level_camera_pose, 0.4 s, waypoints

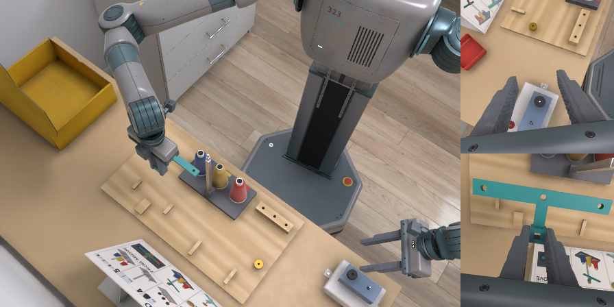R -169 1121 541, -1 100 -1, 78 0 -62, 21. L 377 1143 307, -57 82 9, 14 0 99, 58. Camera 1403, 2 89 46, 100 -2 0
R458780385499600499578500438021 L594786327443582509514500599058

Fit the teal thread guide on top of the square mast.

R478766390500600499578500438000
